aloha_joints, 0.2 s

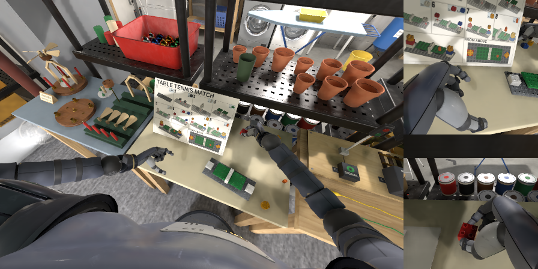R joints 26 26 -46 83 12 -40 84, 622 -113 807, 24 55 -80, 92 -40 0, 13, tips 16 27 124, 15 67 125, 7 44 70, -10 40 62, -21 40 56. L joints -5 76 -50 114 41 7 67, 347 226 835, -3 -75 -66, -100 3 0, 52, tips 15 -1 124, 15 -93 125, 6 -44 74, -10 -40 66, -22 -39 59. Torso joints 755. Camera 121 16 1455, 55 12 -83, 22 -98 0
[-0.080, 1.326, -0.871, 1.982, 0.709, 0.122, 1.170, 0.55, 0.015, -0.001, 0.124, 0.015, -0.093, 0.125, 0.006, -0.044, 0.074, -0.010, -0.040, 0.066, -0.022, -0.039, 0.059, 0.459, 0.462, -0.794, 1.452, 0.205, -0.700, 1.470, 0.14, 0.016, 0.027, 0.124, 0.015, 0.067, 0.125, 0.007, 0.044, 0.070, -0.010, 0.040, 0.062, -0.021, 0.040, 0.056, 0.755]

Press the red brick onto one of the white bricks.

[-0.079, 1.326, -0.873, 1.981, 0.708, 0.121, 1.171, 0.55, 0.016, -0.001, 0.124, 0.015, -0.092, 0.125, 0.006, -0.044, 0.074, -0.010, -0.040, 0.066, -0.021, -0.039, 0.059, 0.341, 0.517, -0.765, 1.665, 0.142, -0.787, 1.511, 0.00, 0.019, 0.058, 0.112, 0.021, 0.035, 0.112, 0.007, 0.044, 0.067, -0.010, 0.040, 0.059, -0.021, 0.040, 0.054, 0.755]
